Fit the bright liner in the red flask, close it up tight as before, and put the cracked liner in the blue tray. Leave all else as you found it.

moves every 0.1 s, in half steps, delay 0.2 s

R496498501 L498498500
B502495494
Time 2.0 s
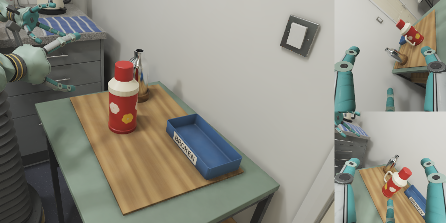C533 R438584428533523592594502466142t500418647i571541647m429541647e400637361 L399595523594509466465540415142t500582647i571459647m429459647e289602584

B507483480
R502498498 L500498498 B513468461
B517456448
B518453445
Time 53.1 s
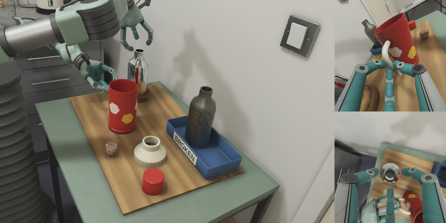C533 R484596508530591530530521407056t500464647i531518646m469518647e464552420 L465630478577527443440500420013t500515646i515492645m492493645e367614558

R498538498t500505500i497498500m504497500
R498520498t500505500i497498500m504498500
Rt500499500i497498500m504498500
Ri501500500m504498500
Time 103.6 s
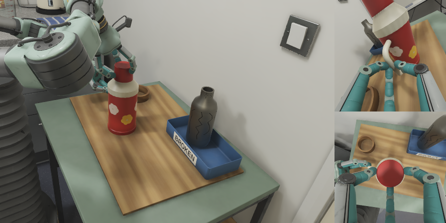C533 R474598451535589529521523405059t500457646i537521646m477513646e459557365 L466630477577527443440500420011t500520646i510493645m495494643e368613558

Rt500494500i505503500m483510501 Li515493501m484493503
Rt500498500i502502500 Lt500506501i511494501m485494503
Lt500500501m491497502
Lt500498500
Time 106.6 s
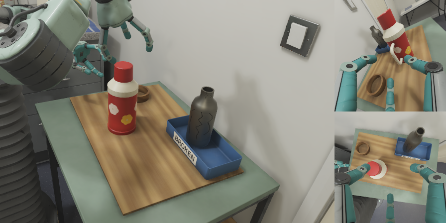C533 R483573436535589529521523405100t500442646i550529646m450529647e452550356 L449617489577527443440500420070t500543647i537479646m463479647e352603571

hold
hold
hold
hold
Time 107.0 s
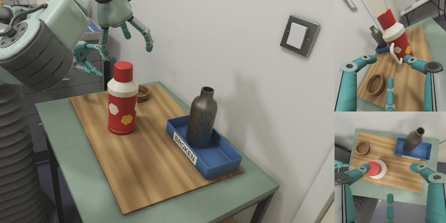C533 R483573436535589529521523405100t500442646i550529646m450529647e452550356 L449617489577527443440500420070t500543647i537479646m463479647e352603571

done
